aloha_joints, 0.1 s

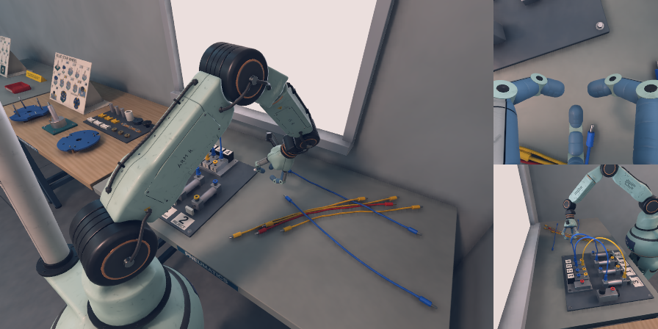R joints 13 41 92 40 54 7, 541 1 82, 5 50 -86, 68 -65 -34, 31, tips 0 -23 133, 20 12 132, -20 12 133. Torso joints 303. Base. Camera -120 -369 693, 65 46 -60, 57 -82 -1
[0.226, 0.714, 1.597, 0.704, 0.934, 0.125, 0.22, 0.000, -0.023, 0.133, 0.020, 0.012, 0.132, -0.020, 0.012, 0.133, 0.303, 0.000, 0.000, 0.000]

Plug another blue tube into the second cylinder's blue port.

[0.249, 0.717, 1.607, 0.718, 0.930, 0.246, 0.22, 0.000, -0.023, 0.133, 0.021, 0.012, 0.132, -0.020, 0.012, 0.133, 0.303, 0.000, 0.000, 0.000]
